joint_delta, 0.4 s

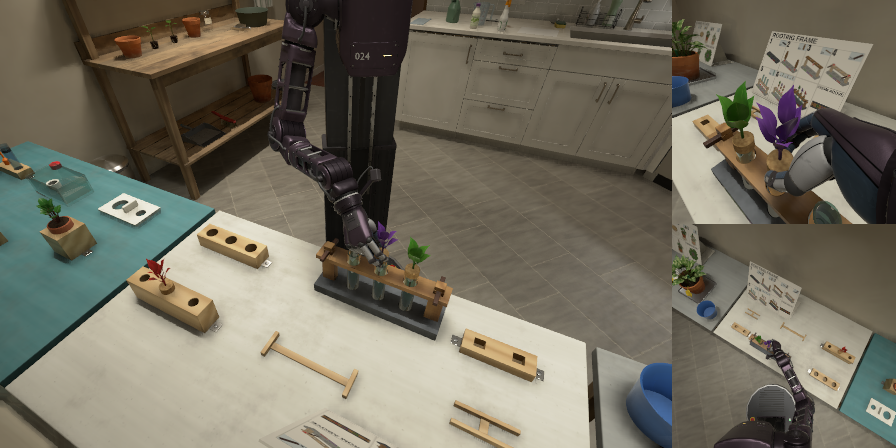R joints 12 16 -27 97 19 -50 52, 510 -23 176, 12 59 -80, 98 -18 1, 27, tips 13 20 104, 20 58 105, 5 60 105, -9 36 47, -18 35 43. Torso joints 867. Base. Camera 1035 -156 724, -75 5 -66, 7 100 0

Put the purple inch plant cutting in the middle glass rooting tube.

R497496498489497511498485t501508498i499497499m500496499r500500500l500500500 B500500500
